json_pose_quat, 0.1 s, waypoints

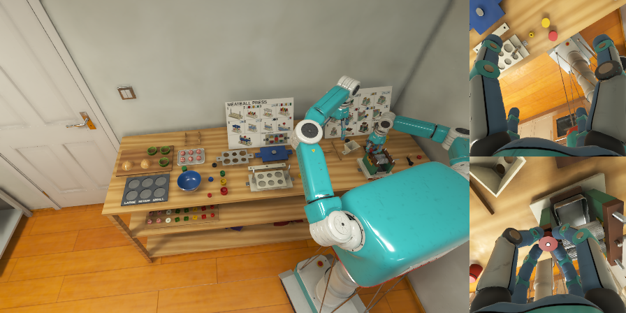R 471 -377 128, -1 1 -100, -99 -15 0, 22, tips 0 -16 124, 17 0 124, 0 19 124, -18 0 124. L 468 -40 418, 1 0 -100, -1 -100 0, 126, tips 0 73 123, 73 0 123, 0 -73 123, -73 0 123. Base. Camera -182 633 1211, 62 -19 -76, -34 -94 -4
{"right": {"position": [0.471, -0.377, 0.128], "rotation": [0.001, -0.760, 0.650, 0.005], "gripper": 0.022, "thumb": [0.000, -0.016, 0.124], "index": [0.017, 0.000, 0.124], "middle": [0.000, 0.019, 0.124], "ring": [-0.018, 0.000, 0.124]}, "left": {"position": [0.468, -0.040, 0.418], "rotation": [0.001, -1.000, 0.004, -0.003], "gripper": 0.126, "thumb": [0.000, 0.073, 0.123], "index": [0.073, 0.000, 0.123], "middle": [0.000, -0.073, 0.123], "ring": [-0.073, 0.000, 0.123]}, "base": [0.000, 0.000, 0.000]}

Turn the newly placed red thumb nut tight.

{"right": {"position": [0.470, -0.377, 0.127], "rotation": [-0.002, -0.403, 0.915, 0.003], "gripper": 0.004, "thumb": [0.000, 0.001, 0.113], "index": [-0.011, 0.000, 0.106], "middle": [0.000, -0.010, 0.105], "ring": [0.010, 0.000, 0.106]}, "left": {"position": [0.467, -0.040, 0.418], "rotation": [0.001, -1.000, 0.002, -0.003]}}
